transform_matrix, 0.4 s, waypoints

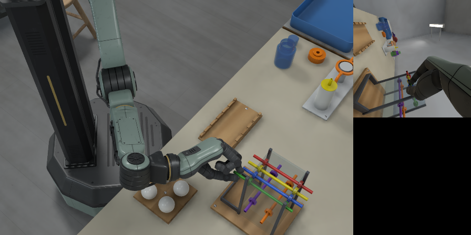R 406 -598 935, 74 -28 -61, 63 59 50, 0, tips 20 45 148, 22 68 150, 8 53 84, -13 49 75. Base. Camera 217 -1129 1903, 5 59 -80, 100 -9 -1
matrix: -0.222 0.630 0.744 0.406 0.755 0.594 -0.278 -0.598 -0.618 0.500 -0.607 0.935; gripper: 0.000; thumb: 0.020 0.045 0.148; index: 0.022 0.068 0.150; middle: 0.008 0.053 0.084; ring: -0.013 0.049 0.075
base: 0.000 0.000 0.000

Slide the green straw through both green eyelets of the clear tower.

matrix: -0.222 0.631 0.743 0.413 0.754 0.595 -0.279 -0.606 -0.618 0.498 -0.608 0.934; thumb: 0.020 0.047 0.147; index: 0.022 0.065 0.149; middle: 0.008 0.053 0.085
